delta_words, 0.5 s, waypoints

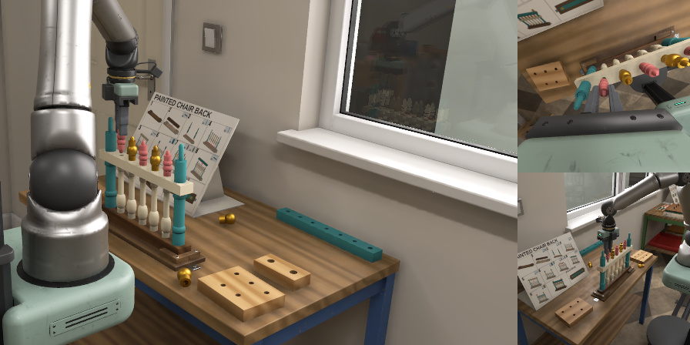R -315 396 1503, 0 100 0, 50 0 -87, 16. Base. Camera 657, 2 31 95, 100 -7 0

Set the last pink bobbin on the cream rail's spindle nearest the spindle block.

R right 1 down 13 close 16 B500500500
